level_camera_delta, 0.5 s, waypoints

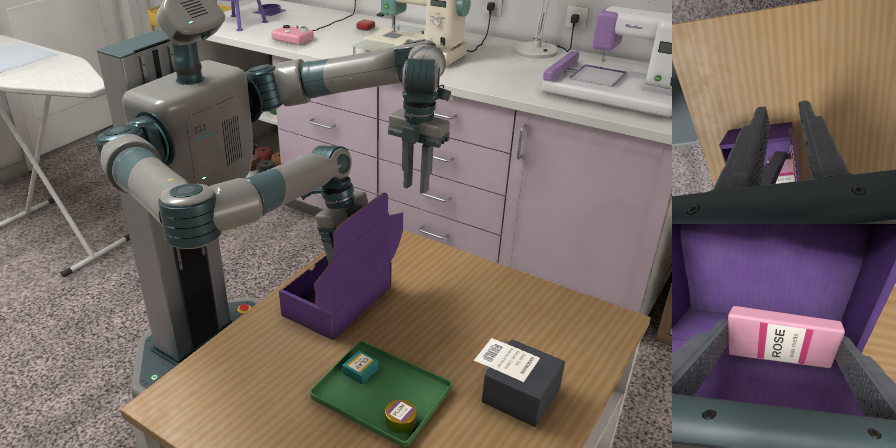R 21 902 1233, 20 97 -15, 60 0 80, 109. L 160 765 1371, -1 100 0, 81 1 -59, 32. Base. Camera 993, -2 53 85, 100 3 0

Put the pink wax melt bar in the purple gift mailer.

R504567498500500500492 L500500500500500500500 B500500500
